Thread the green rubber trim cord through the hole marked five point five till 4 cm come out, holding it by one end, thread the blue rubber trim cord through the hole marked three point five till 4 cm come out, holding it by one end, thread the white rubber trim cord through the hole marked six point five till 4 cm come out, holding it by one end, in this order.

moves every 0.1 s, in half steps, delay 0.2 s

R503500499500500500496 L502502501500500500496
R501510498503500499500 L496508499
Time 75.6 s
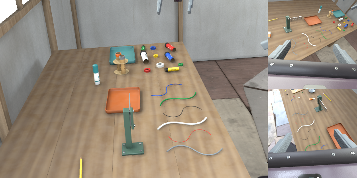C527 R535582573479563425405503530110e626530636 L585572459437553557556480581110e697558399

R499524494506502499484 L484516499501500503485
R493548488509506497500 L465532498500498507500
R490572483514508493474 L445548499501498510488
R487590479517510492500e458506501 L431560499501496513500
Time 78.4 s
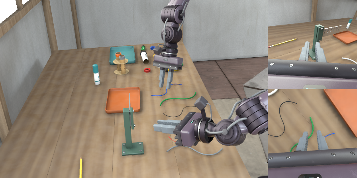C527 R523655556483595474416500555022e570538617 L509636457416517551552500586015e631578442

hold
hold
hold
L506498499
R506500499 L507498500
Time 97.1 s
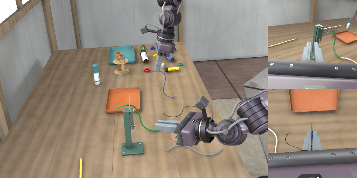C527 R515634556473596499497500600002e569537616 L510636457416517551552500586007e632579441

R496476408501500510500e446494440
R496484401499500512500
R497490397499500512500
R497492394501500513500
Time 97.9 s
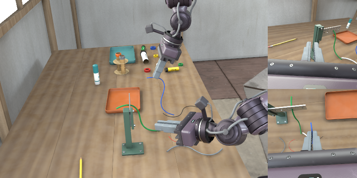C527 R512625514458591499497499600002e550537587 L510636456416517551552500586007e632579441

R495498400499500512500e488504400
R489512420501500510500e497504411
R483530443499500509500
R479550467497500508500
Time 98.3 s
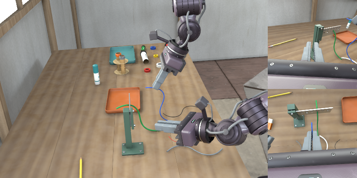C527 R511624491450587499498499600002e545538564 L510636456416517551552500586007e632579441

R473564487498500506500
R471566497
R473558501
R474536502499500502500
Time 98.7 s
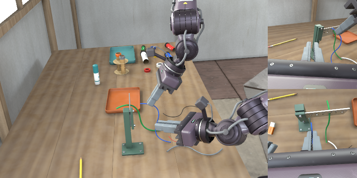C527 R505635485446584499498500600002e546543553 L510636456416517551552500586007e632579441

R479514503
R489504502
hold
hold
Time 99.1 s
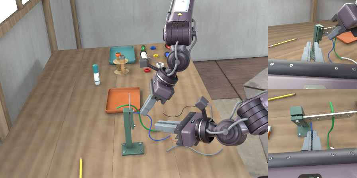C527 R499642485445584499498500600002e547547551 L510636456416517551552500586007e632579441

hold
R501500498
R501502496
hold
hold
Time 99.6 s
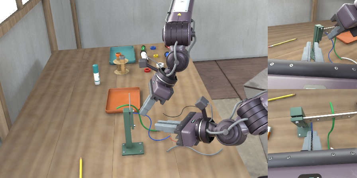C527 R499642484445584499498500600002e547547551 L510636456416517551552500586007e632579441

hold
hold
hold
R501500503
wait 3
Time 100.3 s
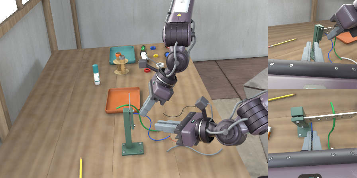C527 R499642484445584499498500600002e547548550 L510636456416517551552500586007e632579441

R503500499
R502500497
hold
hold
hold
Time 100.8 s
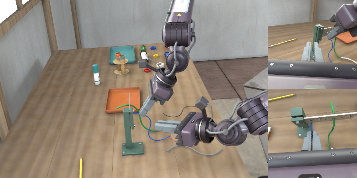C527 R499642484445584499498500600002e547548550 L510636456416517551552500586007e632579441

R501500503
R499502502
R497502501
R497500501
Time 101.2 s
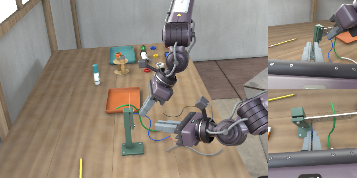C527 R499642484445584499498500600002e547548550 L510636456416517551552500586007e632579441

R497500501
R497500501
R497500501
R494500501
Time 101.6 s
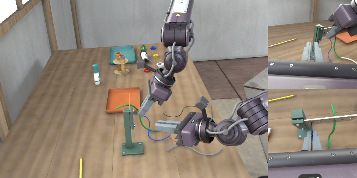C527 R497642484445584499498500600002e547548550 L510636456416517551552500586007e632579441

R493500500
R493500500
R493500500
R494500501
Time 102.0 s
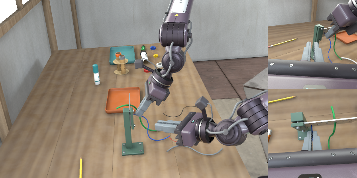C527 R496642484445584499498500600002e547548550 L510636456416517551552500586007e632579441

R497500501
hold
hold
hold
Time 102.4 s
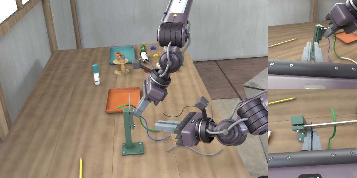C527 R494642484445584499498500600002e547548549 L510636456416517551552500586007e632579441

R503500499500500500512
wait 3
R503500502
hold
R506498502501500503500
